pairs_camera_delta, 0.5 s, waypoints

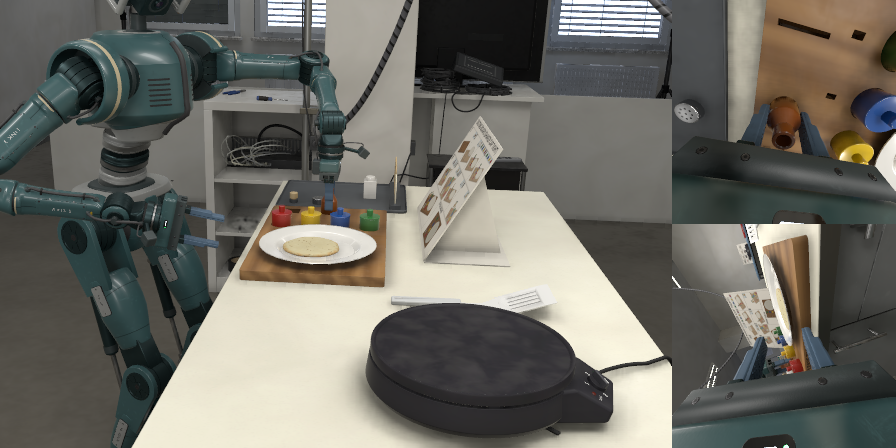R -260 15 1610, 96 21 21, -26 93 27, 50. L -17 -54 1924, -3 95 30, -7 30 -95, 41. Base. Camera 1432, 3 -95 -30

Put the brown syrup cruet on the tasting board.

R: position x=+0 y=+0 z=+0 rotation rx=+0.4 ry=+0.3 rz=-0.9 | L: position x=+0 y=+2 z=+1 rotation rx=-0.2 ry=-0.2 rz=-0.4 grip=+13 | base forward=+0 left=+0 turn_left=+0.0
